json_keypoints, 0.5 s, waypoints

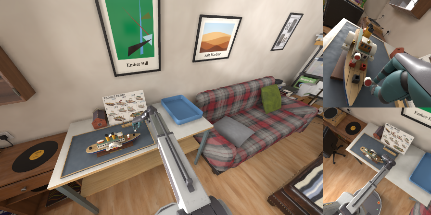R 733 141 110, -2 20 -98, 30 93 19, 0, tips 15 42 122, 16 61 122, 7 34 72, -8 29 64, -17 31 56. Base. Camera 37 143 812, 77 -26 -58, -32 -95 0
{"arm": {"points": [734.8, 116.5, 227.7, 729.6, 131.4, 108.3, 735.7, 150.1, 112.1], "thumb": [15.3, 42.4, 122.0], "index": [15.8, 61.5, 122.1], "middle": [7.0, 34.0, 72.2], "ring": [-8.1, 29.0, 64.3], "little": [-16.9, 31.0, 56.3]}, "base": [0.0, 0.0, 0.000]}

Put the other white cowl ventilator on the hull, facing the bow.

{"arm": {"points": [754.3, 105.9, 231.1, 724.3, 142.8, 120.4, 735.1, 159.8, 125.1], "thumb": [16.5, 57.1, 115.7], "index": [17.8, 47.8, 119.0], "middle": [6.9, 33.0, 70.2], "ring": [-8.7, 29.4, 63.0], "little": [-16.9, 31.1, 57.3]}}
